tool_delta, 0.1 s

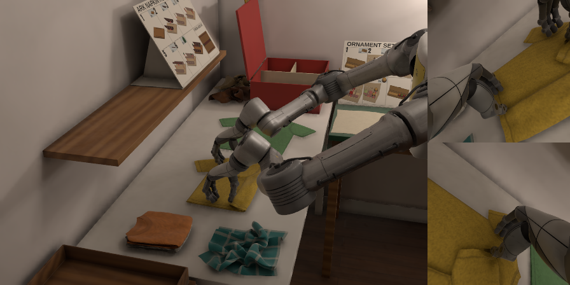R 16 859 1554, 2 100 0, -94 2 35, 32, tips 15 26 134, 25 75 135, 7 75 135, -11 76 131. L -2 859 1324, 2 100 0, 93 -2 -36, 32, tips 15 -26 134, 25 -75 136, 7 -75 135, -11 -76 131. Base. Camera 888, -2 45 89, 100 4 0

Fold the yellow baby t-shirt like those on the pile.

R500506499499500500499t500500500i500500500 L500492500501500500499t500500500i500500500m500500500 B500500500
